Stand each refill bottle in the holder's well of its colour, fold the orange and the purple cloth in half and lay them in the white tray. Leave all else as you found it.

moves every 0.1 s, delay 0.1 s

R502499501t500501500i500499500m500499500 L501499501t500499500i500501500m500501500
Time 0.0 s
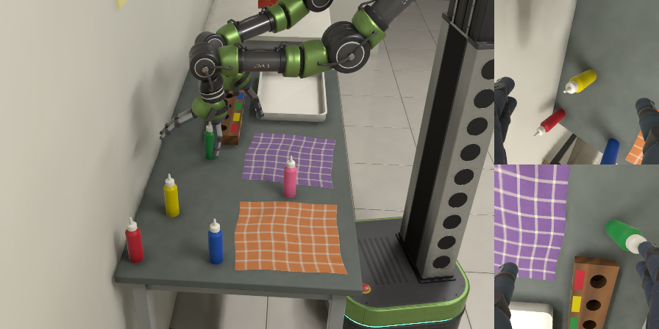C534 R494713628500600500401500489126t500425646i512574647m488574647e550630663 L465700566452588495587548510126t500575645i512426647m488426647e562637577

R501499501500495500500t500509500i500491500m500491500 L501499501497505500500t500491500i500509500m500509500
R501499501500486500500t500512500i500488500m500488500 L501499501494512499500t500488500i500512500m500512500
R501499500500473500500t500511500i500489500m500489500 L501499501487523499500t500489500i500511500m500511500
R501499501500459500500t500510499i500490499m500490499 L501498500481535498500t500489500i500511500m500511500
R502499501500448500500t500511500i500489500m500489500 L502498501477541498500t500489500i500511500m500511500
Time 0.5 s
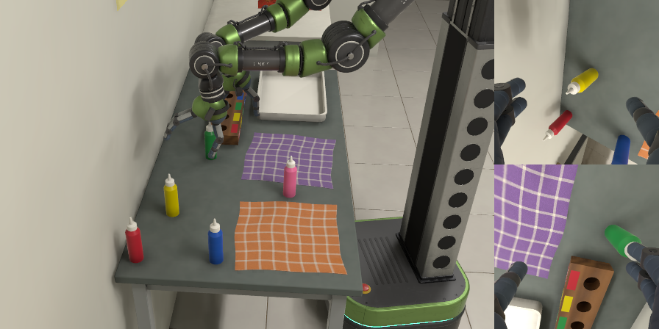C534 R493714628500600500406500465104t500438646i512560647m488560647e549628660 L464700566452588495587547486105t500562646i512439647m488439647e562637579

R503498501500442500500t500511500i500489500m500489500 L502499501477541497500t500489500i500511500m500511500
R504498502500444500500t500512500i500488500m500488500 L507499498482533497500t500489500i500511500m500511500
R504497502501450500500t500511500i500489500m500489500 L514499493489525497500t500489500i500511500m500511500
R503497508501461500500t500511500i500489500m500489500 L526500486495520497500t500489500i500511500m500511500
R502497516501472500500t500503500i500497500m500497500 L537501478498520497500t500500499i500500499m500500499
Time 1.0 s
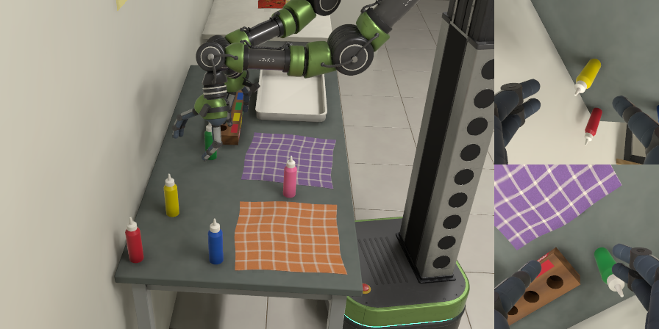C534 R494713629500600500452500412071t500455646i512544647m488544647e556633657 L468700564453588497571536440072t500545646i512456647m488456647e568642581

R501497532500478500500t500513498i500490499m500490499 L545502473499522496500t500491499i500507499m500507499
R500496547500479500500t500502500i500498500m500498500 L549502470498524495500t500496500i500504500m500504500
R500495559500477500500t500514498i500489499m500489499 L552502469498524495500t500490499i500507500m500507500
R500495565500476500500t500498500i500500501m500500501 L554502468497524495500t500480496i500516498m500516498
R500495568501476500500t500498500i500501500m500501500 L557502467497522495500t500494500i500504500m500504500
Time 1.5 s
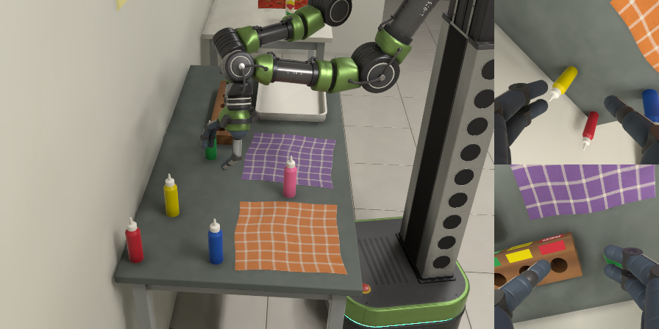C534 R493712646500600499482500402051t500466645i512535646m488535646e566645669 L487701552460591510551531420053t500534645i512464646m488464646e585652577

R501495570501477501500i500503500m500503500 L559502465496519495500t500505501i500498500m500498500
R503494572501482501500 L562503464496512495500i500493501m500493501
R505494573 L563503463496505494500
R509494574501498500500 L564503463496500494500
R512494574501505500500 L563503463496497494500
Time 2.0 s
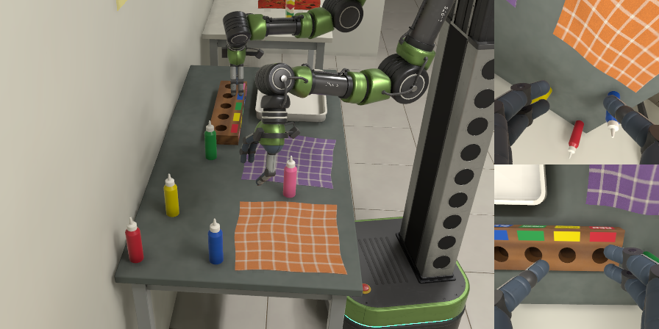C534 R494710674500600500504500400059t500461645i512538646m488538646e578654683 L511702537468594511539524411059t500539645i512463646m488463646e602658576

R516495573500509500500 L563503463496498494500
R519495572500509500500 L563503463496501495500
R522494570 L563503463496505495500
R525494569 L564503463495509495500
R529494568501500500500 L564503463495512495500
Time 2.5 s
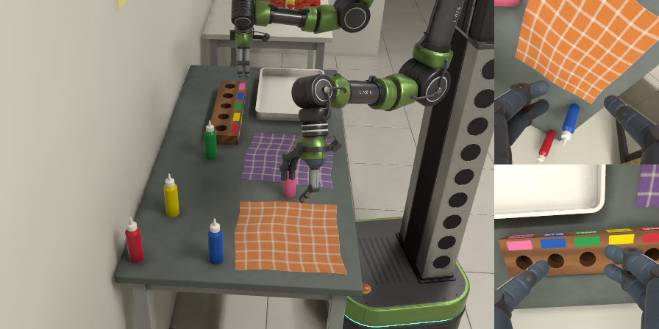C534 R501708700500600499495499400059t500461645i512538646m488538646e585657690 L533704523474596507539517409059t500539645i512462646m488462646e613661577

R532494567501498500500 L564503463495514495500
R535494566501495500500 L564503463495514495500
R538495564501494500500 L564503463494514495500
R540495562501493500500 L563503463494514495500
R541495561501492500500 L563503463494514495500
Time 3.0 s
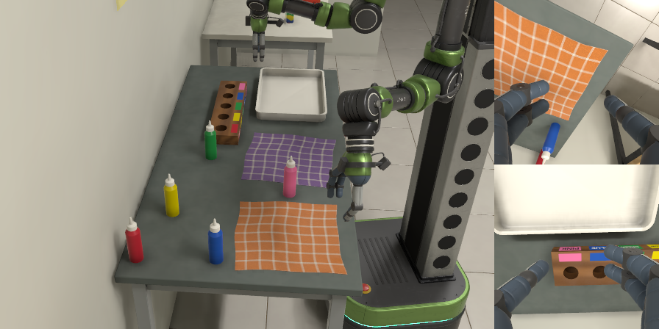C534 R516706729500600499501499400059t500461645i512538646m488538646e600661696 L561705506482598505520508402059t500539645i512462646m488462646e625662584

R540495557501492500500 L560503465494514496500
R537495552501493500500 L555502468494513497500
R530496542501495500500 L544502474495510497500
R521497530501496500500 L532501481496507498500
R514498518 L520501488
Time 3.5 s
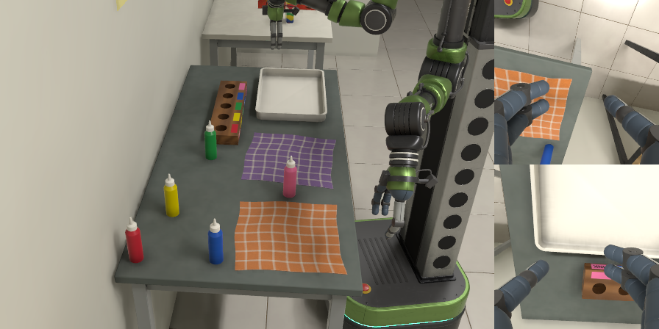C534 R528704747500600500509499400059t500461645i512538646m488538646e608662696 L580706495487599501505502400059t500539645i512462646m488462646e627662587

R507499509 L511500494
hold
hold
R501499501
hold
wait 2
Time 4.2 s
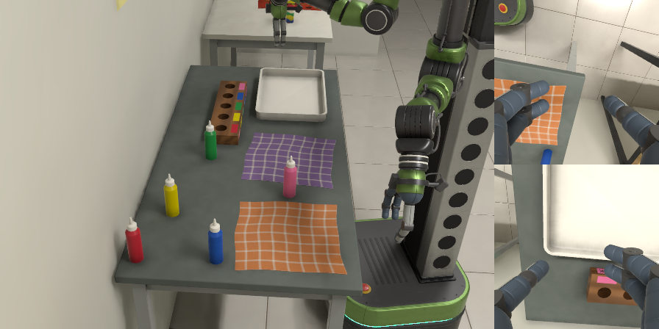C534 R531704751500600500511500401059t500461645i512538646m488538646e609662696 L583706492488599500503500400059t500539645i512462646m488462646e627662587

hold
R501499500 L501499500500501500500
hold
hold
L501500500500500500500
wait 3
B501501499
B505504491
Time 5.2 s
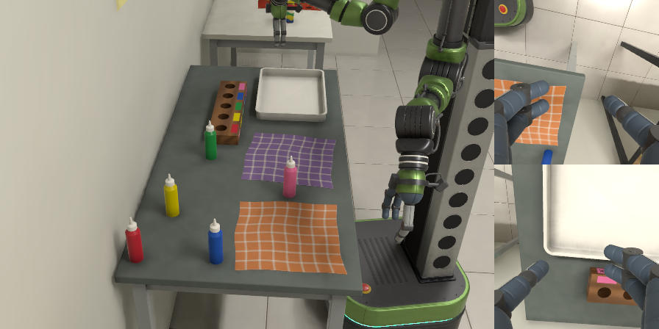C534 R531704751500600500511500401059t500461645i512538646m488538646e609662696 L583707492488599500502500400059t500539645i512462646m488462646e627662587

B513509477
L500500500 B523514461
R498500498500500500500 B531519448
B537523439
B540525433
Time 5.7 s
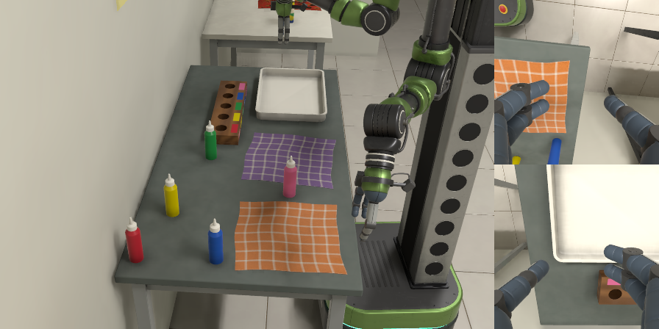C534 R537704756500600500497500400059t500461645i512538646m488538646e606662690 L555706494487599501488500401059t500539645i512462646m488462646e606662581

B542526430
R501500501 B541525431
B537523436
B532520445
L503498501 B526516456
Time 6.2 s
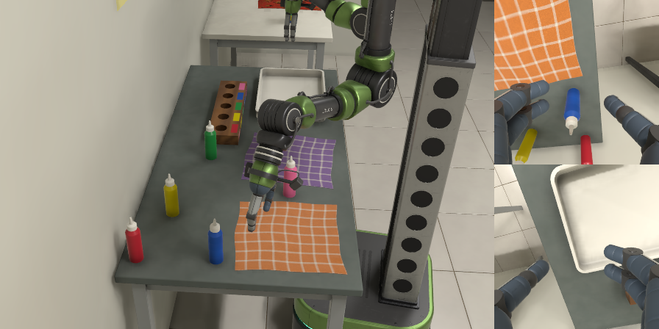C534 R547704764500600500472500404059t500461645i512538646m488538646e598662683 L497707505489599504464500407059t500539645i512462646m488462646e572662577

B517511470
B508505485
hold
hold
hold
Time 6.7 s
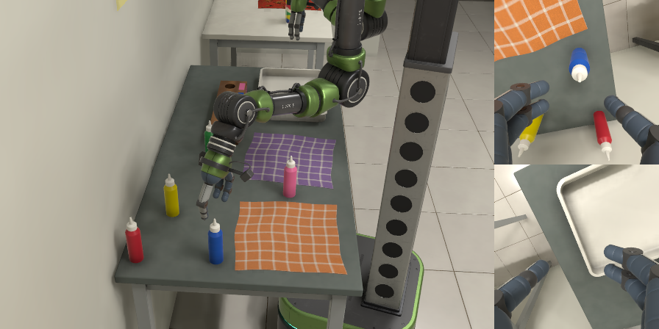C534 R551704766500600500465500406059t500461645i512538646m488538646e597662682 L482706512489599505457500410059t500539645i512462646m488462646e564662577

hold
hold
hold
hold
hold
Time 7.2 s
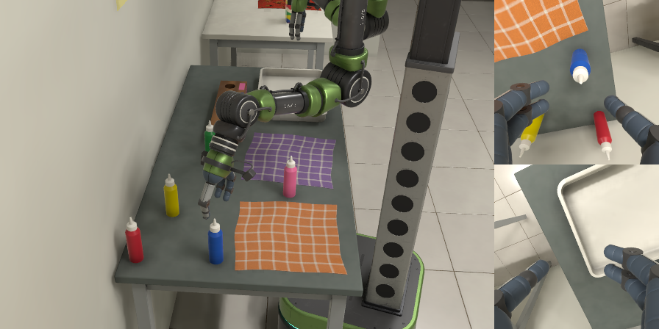C534 R551704766500600500465500406059t500461645i512538646m488538646e596662682 L482707512489599505457500410059t500539645i512462646m488462646e564662577

hold
hold
hold
hold
L501505499t500495500i500505500m500505500
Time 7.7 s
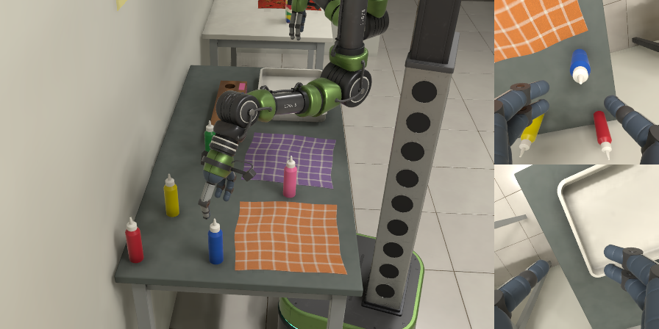C534 R551704766500600500465500406059t500461645i512538646m488538646e596662682 L482706512489599505457500410059t500539645i512462646m488462646e564662577

L501512498
L501524497500499500500t500495500
L501535496500498500500t500499500i500501500m500501500
L501542496t500495499i500504500m500504500
L501544497t500497500i500503500m500503500
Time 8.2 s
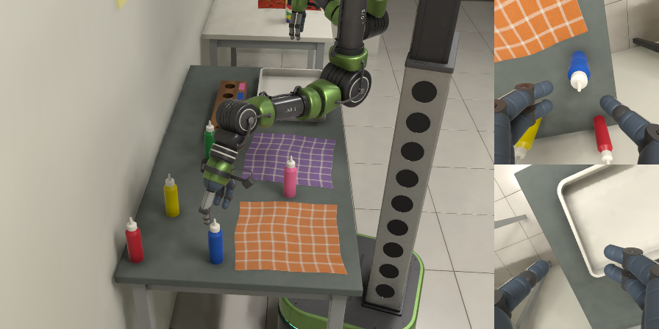C534 R551704766500600500465500406059t500461645i512538646m488538646e596662682 L482713511489599505458500409050t500534646i512467646m488467646e564662577

L501541499t500495499i500504499m500504499
L501535500t500500501i500501500m500501500
L501526500
L501518500
hold
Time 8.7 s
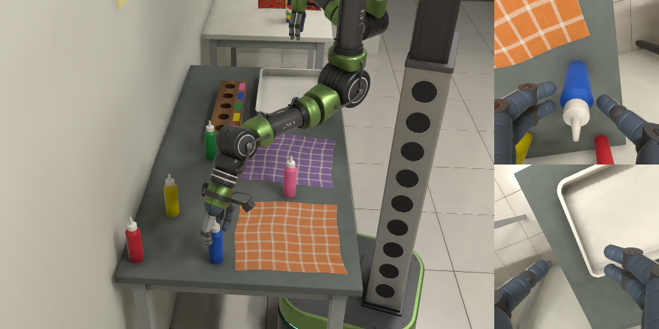C534 R551704766500600500465500406059t500461645i512538646m488538646e596662682 L482729510489599505458500409045t500532646i512470646m488470646e563662576

hold
hold
hold
hold
R497500496500499500500 L501500500t500494499i500505500m500505500
R492500492500497500500 L501501500
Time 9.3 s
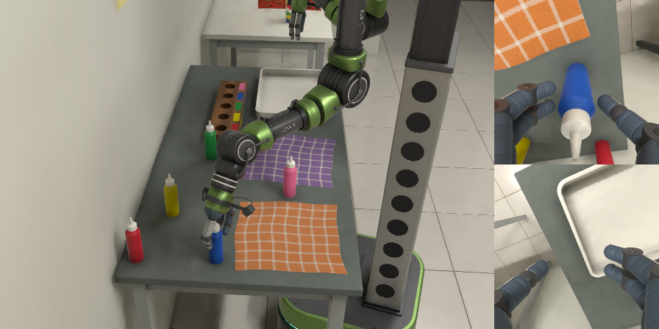C534 R551704766500600500465500406059t500461645i512538646m488538646e596662682 L482731510489599505458500409045t500532646i512469646m488469646e563662576

R484500484500494500500 Lt500494499
R476499478500491500500 L501502499t500495500i500505500m500505500
R472500474500489500500 Lt500496500i500505500m500505500
R473500474500489501500 L501502499t500496500
R479500479500491501500 Lt500501500i500501500m500505500
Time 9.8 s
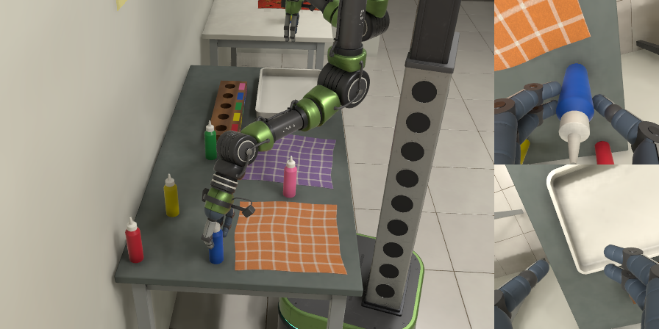C534 R544704760501600500473500404059t500461645i512538646m488538646e597662681 L482731510489599505458500409031t500525645i512476646m488476646e563662576

R486500485 L501501500t500495499i500503499m500503499
R492499492 Lt500489497i500508498m500507498
L501500500t500484495i500511497m500510497
R499499499500499500500 L501499500m500510497
L501498500t500485495i500512497m500512497
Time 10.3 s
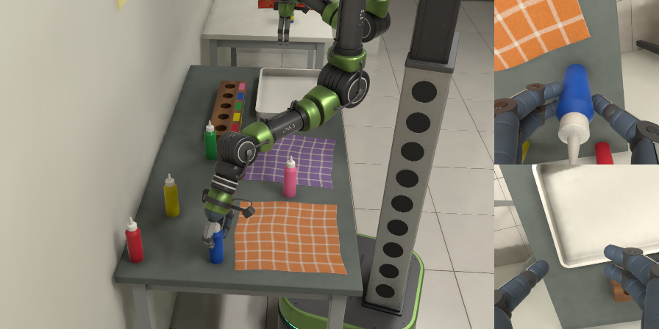C534 R538704754500600500481500402059t500461645i512538646m488538646e597662680 L482732510489599505458500409028t500523645i512478646m488478646e563662576

Lt500486495
L501496500
L501490500m500512496
L501480501
L501464504500501500500
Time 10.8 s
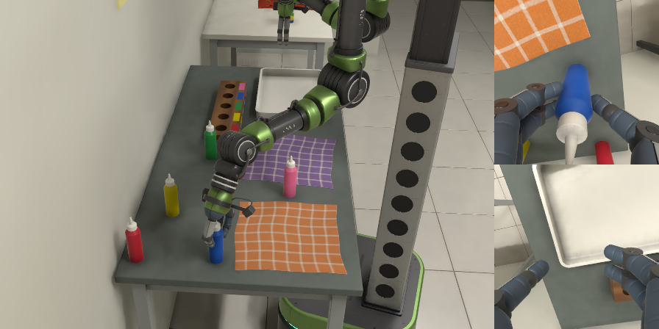C534 R537704754500600500481500402059t500461645i512538646m488538646e597662680 L482730510489599505458500409027t500522645i512478647m488478647e563662576

L500450511500502500500
L500445525500506500500
L501448540500510500500
L501461556501514500500
L501473566501516500500
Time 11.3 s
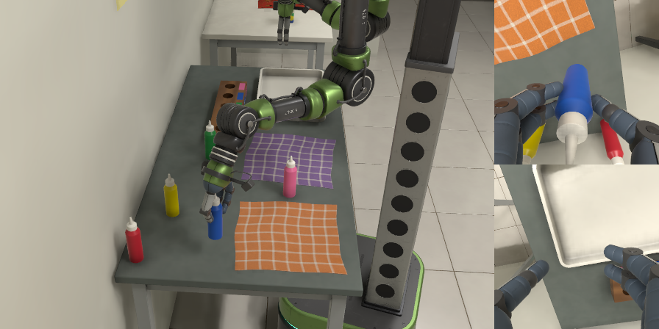C534 R537704754500600500481500402059t500461645i512538646m488538646e597662680 L482712519489599505452499412027t500522645i512478647m488478646e569661580

L501484572501518500500
L501490574501519500500
L501493575501519500500
L501495575501519500500
L501495576501519500500
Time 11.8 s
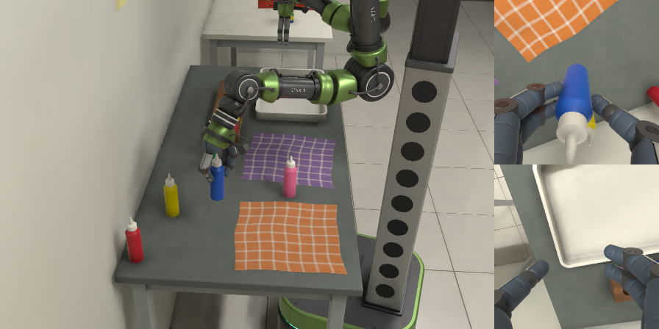C534 R538704754500600500481500402059t500461645i512538646m488538646e597662680 L482706545491599508434500425027t500522645i512478647m488478646e580659581

L500495576501519500500
L500495576501519500500
L500495576501519500500
L501495576501519500500
L501495576501519500500
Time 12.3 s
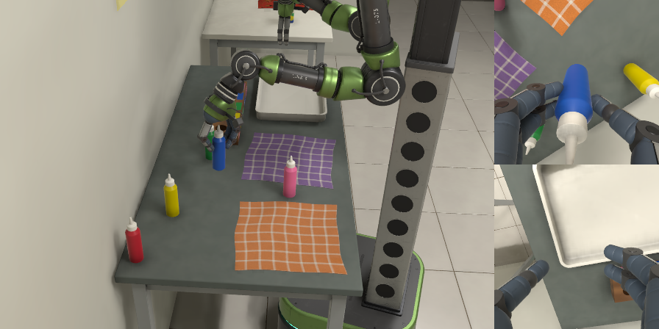C534 R538704755500600500481500402059t500461645i512538646m488538646e597662680 L482704578494599509415500447027t500522645i512478647m488478646e585658571

L501495576501519500500
L500495576501519500500
L500495577501519500500
L500494577501519500500
L500494577502519500500
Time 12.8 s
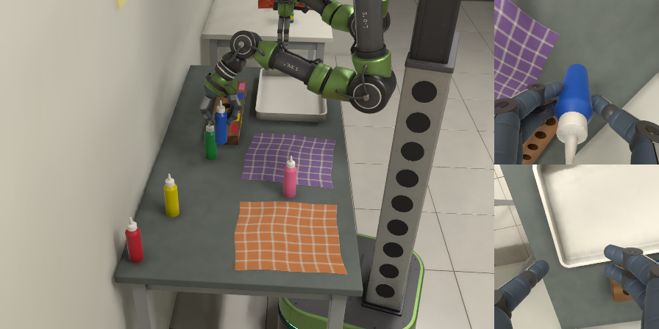C534 R538704754500600500481500402059t500461645i512538646m488538646e597662680 L483702605496599510405500468027t500522645i512478647m488478646e577660566

L500494577501519500500
L500495577501519500500
L500494577501519500500
L501494577501519500500
L501494576501519500500
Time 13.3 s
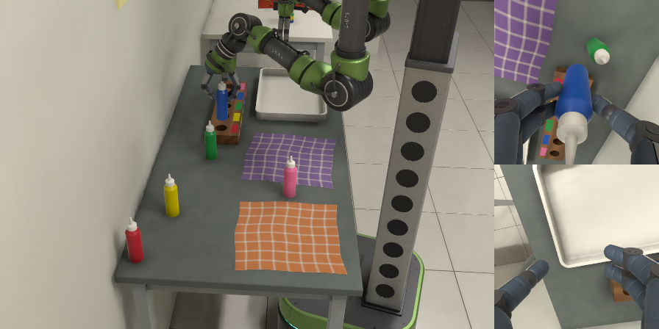C534 R538704755500600500481500402059t500461645i512538646m488538646e597662680 L483700639500599511400500496027t500522645i512478647m488478646e560662576

L501494576501519500500
L500494576501519500500
L500493576501519500500
L500493575501519500500
L500493575501518500500
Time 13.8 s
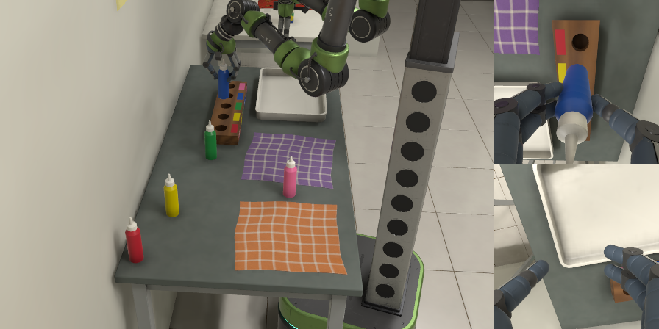C534 R538704755500600500481500402059t500461645i512538646m488538646e598662680 L483698670503599511402500522027t500522645i512478647m488478646e548659593

L501494575501518500500
L501498574501518500500
L501505572501518500500
L501520565501517500500
L500535555501514500500
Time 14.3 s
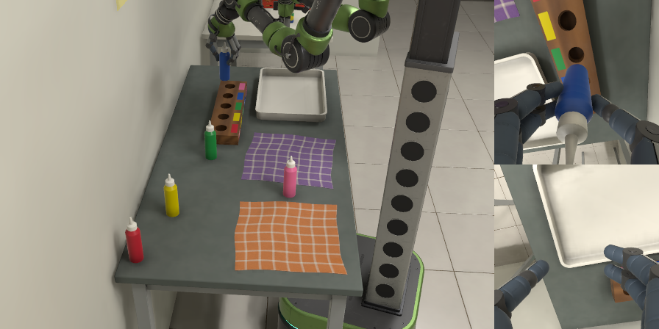C534 R538704755500600500481500402059t500461645i512538646m488538646e598662680 L483698697506599510410501544027t500522645i512478647m488478646e540653610

L501546538501510500500
L501549523501506500500
L501542510
L501531502
L501518499
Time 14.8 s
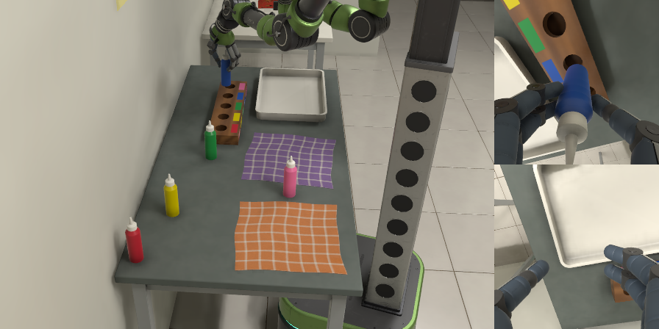C534 R538704755500600500481500402059t500461645i512538646m488538646e598662680 L483714713507599509417501556027t500522645i512478647m488478646e535644623

hold
Lt500487496i500513496
L500500498
hold
hold
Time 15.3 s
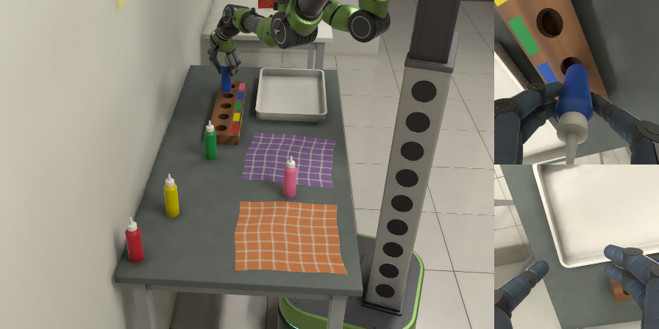C534 R538704755500600500481500402059t500461645i512538646m488538646e598662680 L483719713507599510417500556027t500522645i512478647m488478646e534644624

hold
hold
R500499498 L500498498
R500499497
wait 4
L503502496
L505507494
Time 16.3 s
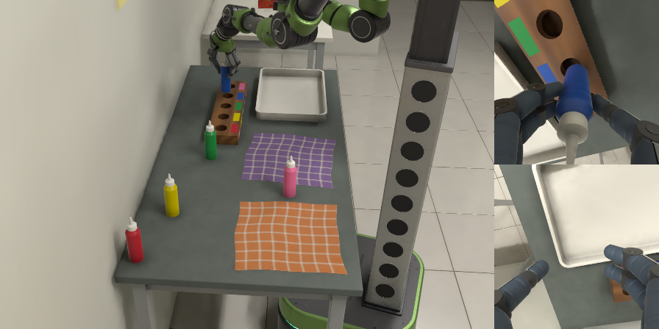C534 R537704754500600500481500402059t500461645i512538646m488538646e598662679 L483719713507599510417500556027t500522645i512478647m488478646e534644623

L506513494500500499500
L505517495
L503520496
L502521497
L501518498
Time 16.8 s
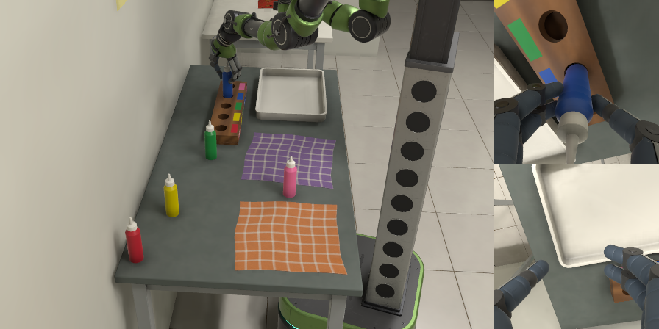C534 R537704754500600500481500402059t500461645i512538646m488538646e598662679 L484725711508599510417501556027t500522645i512478647m488478646e534644624

L501513499
hold
R501498499
hold
hold
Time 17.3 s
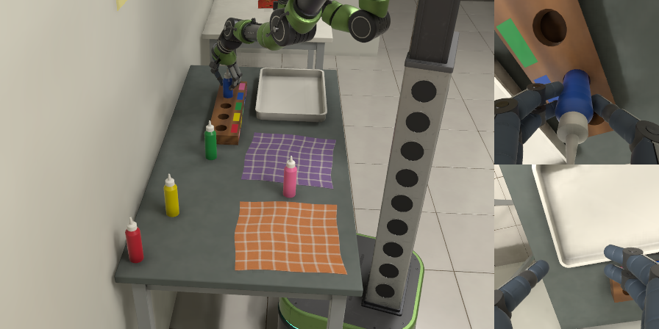C534 R538704754500600500481500402059t500461645i512538646m488538646e598662679 L485730711508599510417501556027t500522645i512478647m488478646e533642625

hold
L500498499t500490497i500510497m500509497
L500496499t500497499i500503499m500503499
L500495498t500501500i500499500m500499500
R500499498 L501493498t500502500i500498500m500498500
R496500493500498500500 L501488498t500503500i500497500m500497500
R489500486500496500500 L501481498t500504500i500496500m500496500
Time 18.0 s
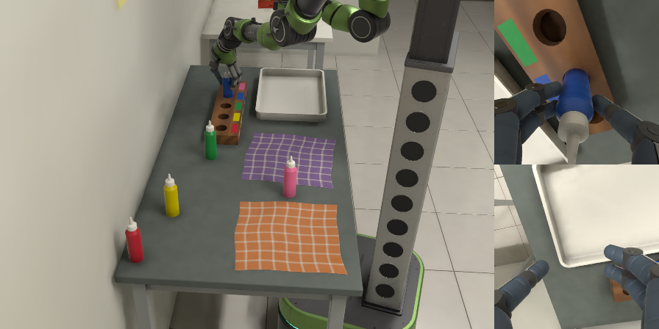C534 R537704754500600500481500402059t500461645i512538646m488538646e598662679 L484728711508599510417501556031t500525645i512476647m488476647e534643624

R477500473500492500500 L501467493500498500500t500512500i500488500m500488500
R466501461500489500500 L503455484500496500500t500513500i500487500m500487500
R458501451500486500500 L505454467500491500500
R454502446499485501500 L508462450499486501500
R452501443499484501500 L509475436498482501500
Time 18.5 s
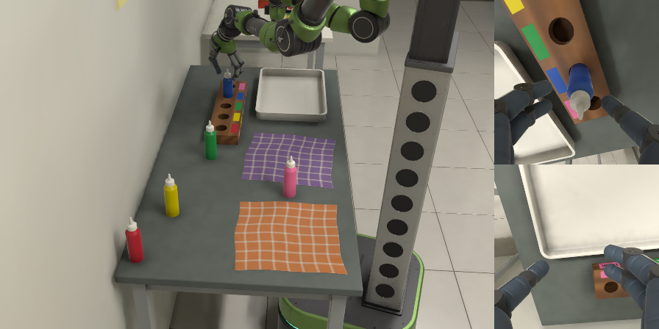C534 R526705742501600500494500400059t500461645i512538646m488538646e597662679 L485715706507599511414501551057t500538645i512463647m488463647e539651613

R451502442499483501500 L510485429498479501500
R452502441500483500500 L510492426498478500500
R454502439500483500500 L510495425498477500500
R457502437499483500500 L511496425497477500500
R460502435499483501500 L511496424497477500500
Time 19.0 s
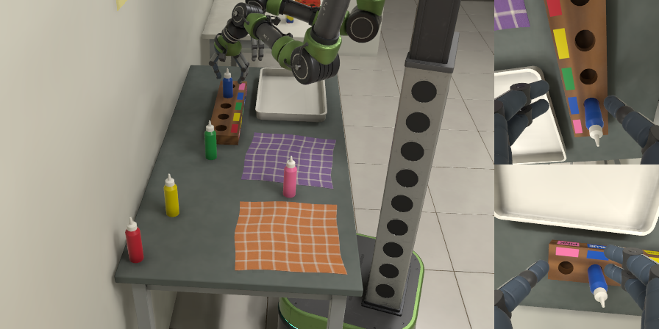C534 R506706719501600501517501402059t500461645i512538646m488538646e591661680 L489709678503599510403501525059t500539645i512462647m488462647e550659592

R462502434499483501500 L511497424497478500500
R464502433499482501500 L511497425497478500500
R466502432499482501500 L511497425497478500500
R469502431499482500500 L511496426497477500500
R472502430499483500500 L510497425497477500500
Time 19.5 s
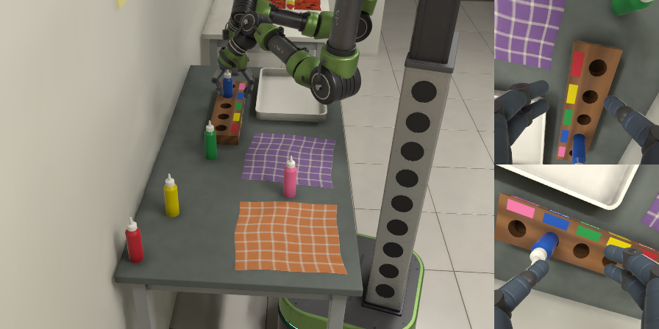C534 R491707693500600500541500409059t500461645i512538646m488538646e583660678 L492708648501600508400501494059t500539645i512462647m488462647e561662574

R475502429499483500500 L510496426497478500500
R478502428500483501500 L511496426497478500500
R480502427500483501500 L511496427497478500500
R483502426499483501500 L512496427497478499500
R486502426499483500500 L511496427497478499500
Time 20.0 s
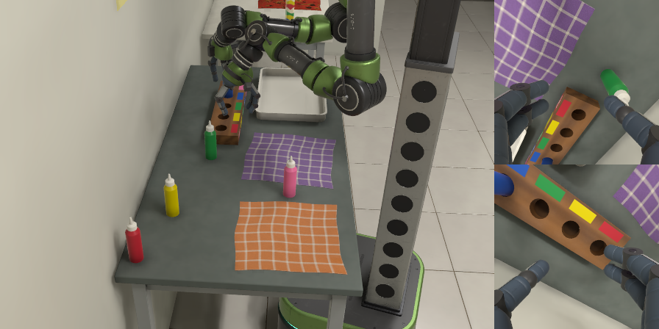C534 R481708667500600500559500419059t500461645i512538646m488538646e575658673 L495706621499600505406501467059t500539645i512462647m488462647e572660563

R487502426499483500500 L511496427497478499500
R488502427499483500500 L511497428497478499500
R489501432499485500500 L510497434498480500500
R491501440499487501500 L509497442498482500500
R494500454499490501500 L508497456498486500500
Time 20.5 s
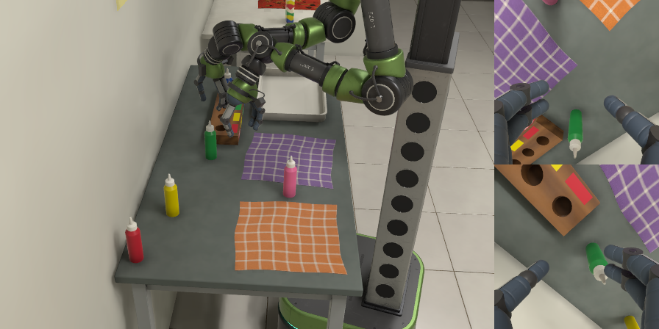C534 R474709636500600500577500437059t500461645i512538646m488538646e565654661 L499705590500600502422501438059t500539645i512462647m488462647e591656560

R496500468499492500500 L506498470498491500500
R498500482 L504499483499495500500
hold
L501499498499499500500
R501499500500500501500
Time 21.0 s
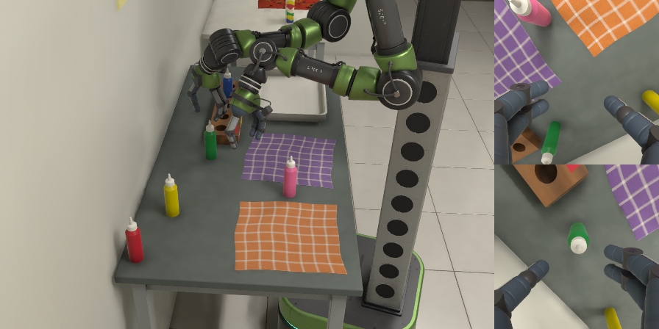C534 R472709625501600500582499443059t500461645i512538646m488538646e562652657 L500705579500600501429500430059t500539645i512462647m488462647e594655563

hold
hold
hold
hold
R501499502 L502499501
R502499503 L502499502
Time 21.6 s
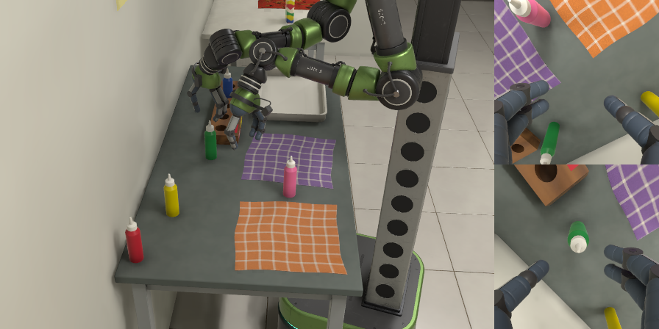C534 R472709625500600500582500443059t500461645i512538646m488538646e562652657 L500705579500600500429500430059t500539645i512462647m488462647e594655563

hold
hold
R501500501
hold
L501500501
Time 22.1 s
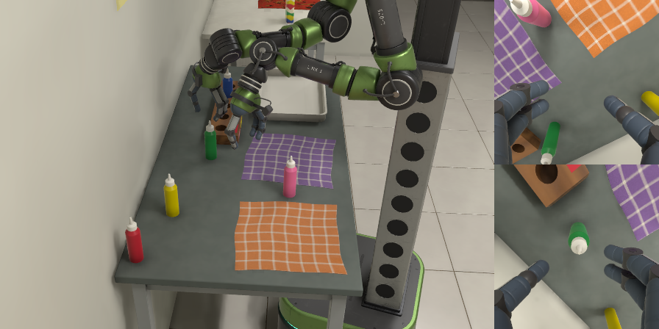C534 R472710625500600500582500443059t500461645i512538646m488538646e563652658 L500705580500600500429500430059t500539645i512462647m488462647e594655562

hold
R502502500t500505500i500495500m500495500
R503509500
R504521500i500495500m500495500
R504535500t500505500i500496500m500496500
R504544500
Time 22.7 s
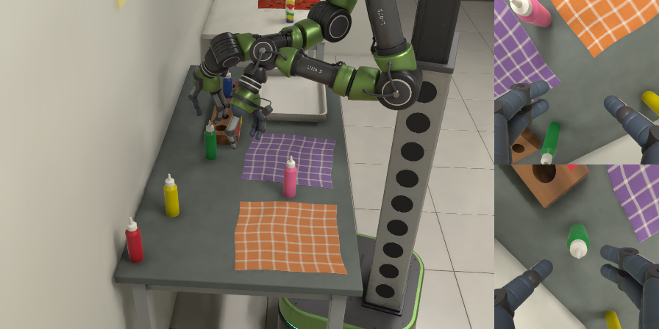C534 R473715625500600500582500443050t500466645i512533647m488533647e563652658 L500705580500600500429500430059t500539645i512462647m488462647e594655562

R503546500t500502500
R503540500500500500500t500504499i500496499m500496499
R503530500t500501500i500499500m500499500
R502519500
Rt500499501
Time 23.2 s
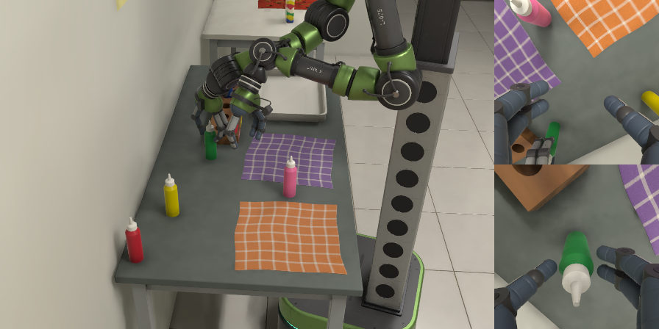C534 R474730625500600500582500443043t500469645i512530646m488530646e560651656 L500705580500600500429500430059t500539645i512462647m488462647e594655562

hold
hold
hold
R501500501t500504500i500497500m500497500 L496499495500499500500
R501501501t500505500i500495500m500495500 L490500488501497500500
Rt500505500 L478501477501494501500
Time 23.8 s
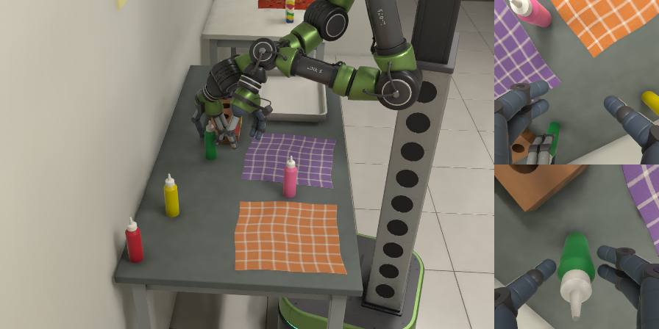C534 R474731625500600500582500443042t500470646i512529646m488529646e560650656 L500705579500600500429500429059t500539645i512462647m488462647e593655564

R501501500t500505500i500495500m500495500 L468502466501492501500
R501501500t500505500i500495500m500495500 L459503456501490502500
R501502500t500506500i500495500m500495500 L454503451501489502500
Rt500501500i500495500m500495500 L452503448501489503500
Rt500502499i500499500m500499500 L451503447501488503500
